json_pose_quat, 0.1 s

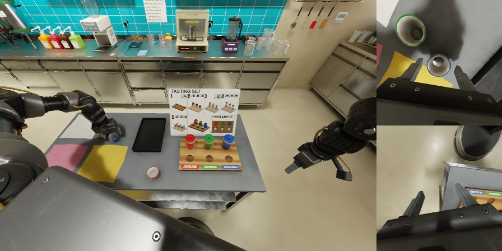R 485 -310 193, 0 0 -100, -63 77 0, 76. L 427 635 59, 11 8 -99, 63 -78 0, 79. Base. Head 20 49. Camera 124 27 704, 62 23 -75, 34 -94 0
{"right": {"position": [0.485, -0.310, 0.193], "rotation": [0.001, -0.337, 0.941, 0.001], "gripper": 0.076}, "left": {"position": [0.427, 0.635, 0.059], "rotation": [0.022, -0.940, -0.334, -0.066], "gripper": 0.079}, "base": [0.000, 0.000, 0.000], "head": [0.349, 0.851]}

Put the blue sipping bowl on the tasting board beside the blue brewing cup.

{"left": {"position": [0.427, 0.635, 0.045], "rotation": [0.022, -0.940, -0.334, -0.067]}}
